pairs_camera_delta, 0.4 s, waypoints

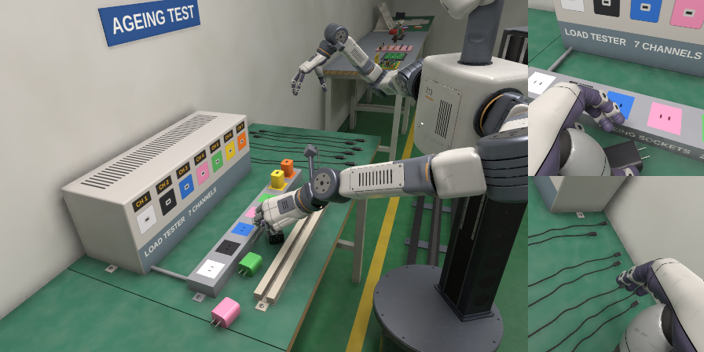R 181 -335 1395, 7 87 48, -99 14 -10, 96, tips 15 -12 123, 21 106 124, 4 106 125, -13 107 122, -28 104 102. L 28 106 907, -5 43 90, 98 -15 13, 47, tips 15 -16 124, 24 -78 125, 6 -78 125, -10 -40 66, -22 -40 59. Base. Camera 608, -7 -87 -49

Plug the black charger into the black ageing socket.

R: position x=+0 y=+0 z=+0 | L: position x=+3 y=+41 z=+24 rotation rx=+0.0 ry=+0.5 rz=+0.5 grip=-1 thumb thumb_x=+0 thumb_y=+0 thumb_z=+0 index index_x=+0 index_y=+0 index_z=+0 middle middle_x=+0 middle_y=+0 middle_z=+0 ring ring_x=+0 ring_y=+0 ring_z=+0 little little_x=+0 little_y=+0 little_z=+0 | base forward=+0 left=+0 turn_left=+0.0
